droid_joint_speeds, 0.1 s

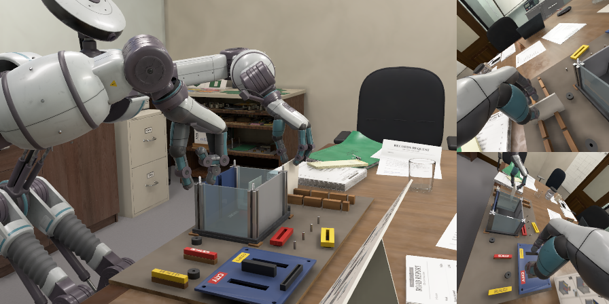R joints 108 67 -54 105 104 -77 -25, 701 -315 965, -1 0 -100, 47 88 -1, 17, tips 22 32 153, 23 84 155, 9 54 92. L joints 141 64 -103 126 61 -70 68, 694 236 887, 0 0 -100, -100 0 0, 18, tips 21 -39 153, 34 -77 155, 9 -78 155. Torso joints 276. Base. Camera 1177 -1154 1223, -43 88 -21, 90 44 -1

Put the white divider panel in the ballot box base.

[0.00, -0.01, 0.00, 0.00, 0.00, 0.00, 0.00, 0.86, 0.000, 0.000, 0.000, 0.000, 0.000, 0.000, 0.000, 0.000, 0.000, -0.05, 0.00, -0.03, -0.01, -0.07, 0.04, 0.02, 0.84, 0.000, 0.000, 0.000, 0.000, 0.000, 0.000, 0.000, 0.000, 0.000, -0.002, 0.000, 0.000, 0.00]
